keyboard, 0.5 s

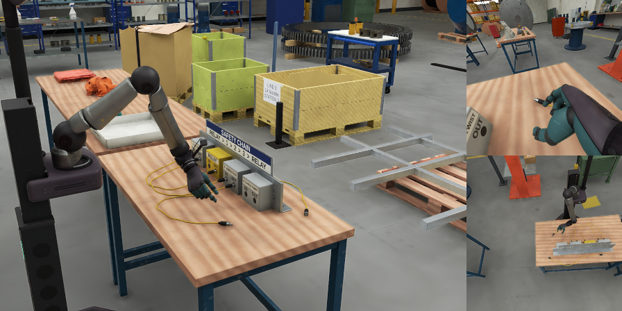R -74 830 1694, 66 75 -3, -7 2 -100, 30, tips 15 15 124, 15 78 126, 6 43 74, -10 40 66, -21 39 60. Base. Camera 915, 0 37 93, 100 0 0

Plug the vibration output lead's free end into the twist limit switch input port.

> a2 f25 s38 e10 l1
